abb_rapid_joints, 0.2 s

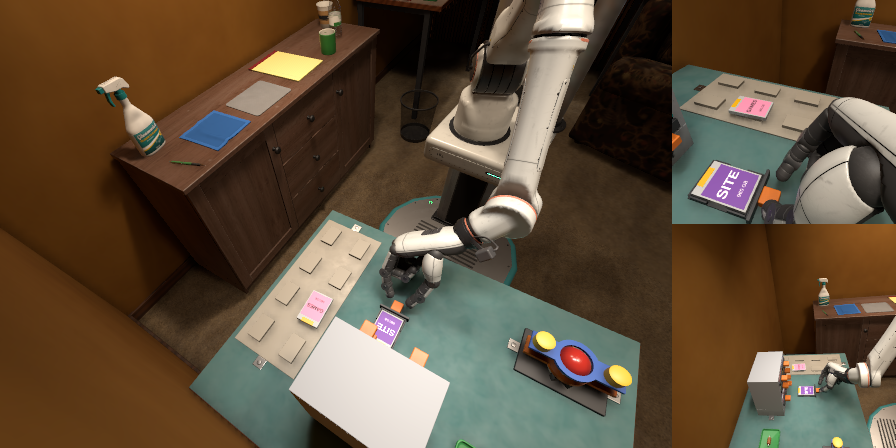R joints -26 29 122 117 -53 19, 618 77 39, 50 7 -86, 12 -99 0, 13, tips 22 42 175, 23 90 176, 9 62 103, -14 57 92, -30 56 83. Torso joints 522. Base. Camera 939 200 719, -46 -43 -78, -61 79 -7
MoveAbsJ [-25.7,29.3,122.4,116.7,-53.2,19.1], vmax, fine, tool0;
g_MoveTo 12.7;
Set_thumb [22.1,41.9,175.3];
Set_index [22.5,90.1,176.5];
Set_middle [9.1,61.8,103.2];
Set_ring [-14.1,57.2,91.8];
Set_little [-30.0,55.9,82.6];
Set_torso [521.9];
Set_base [0.0,0.0,0.0];

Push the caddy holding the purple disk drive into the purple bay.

MoveAbsJ [-25.7,29.5,122.2,116.9,-53.2,18.9], vmax, fine, tool0;
g_MoveTo 20.3;
Set_thumb [21.1,36.9,176.3];
Set_index [20.9,95.6,177.7];
Set_middle [8.3,62.0,105.9];
Set_ring [-14.1,57.2,93.6];
Set_little [-29.5,55.6,84.5];
Set_base [0.1,0.0,0.0];
